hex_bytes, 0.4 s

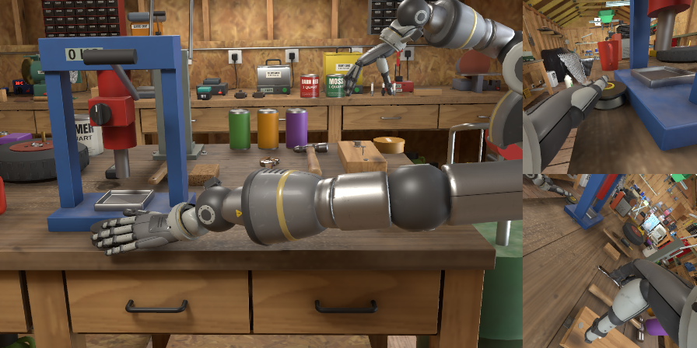R 253 149 1294, 0 100 0, -100 0 4, 81, tips 13 -10 103, 18 89 104, 3 90 105, -11 90 102, -24 88 86. L -215 375 925, -28 74 61, 96 25 14, 27, tips 47 -87 62, 23 -121 81, -4 -133 80, -15 -121 82, -33 -104 71. Camera 368, -1 26 97, 100 2 0

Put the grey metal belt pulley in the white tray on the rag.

8008008008008008000008008008008008008008008008008008008008008008007FF8DB7C9800800800DB38008008007F47FE80282E82D828800800800800800800
